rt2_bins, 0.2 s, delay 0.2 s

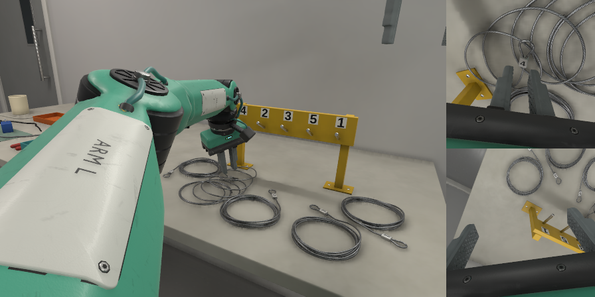R 656 -223 364, 0 0 -100, 0 100 0, 110. L 869 76 43, 26 -17 -95, -28 93 -25, 19. Camera 171 196 333, 94 -14 -32, -14 -99 2

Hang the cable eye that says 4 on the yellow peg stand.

0 128 128 128 128 128 128 0 128 127 125 128 128 128 211
